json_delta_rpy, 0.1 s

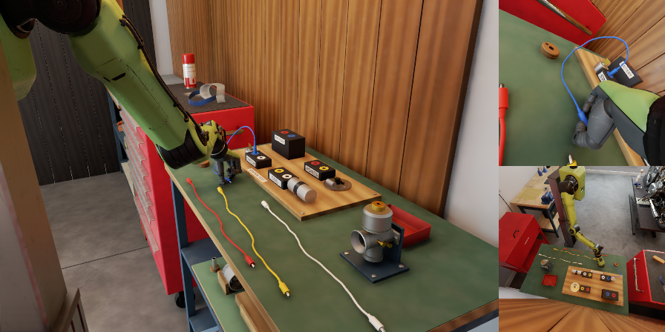R 538 -433 -3, -7 -9 -99, 84 -54 -1, 10, tips 17 29 106, 18 65 108, 6 44 73, -10 41 65. Base. Camera -594 -339 518, 92 -13 -38, -16 -99 -3

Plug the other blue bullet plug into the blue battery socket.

{}
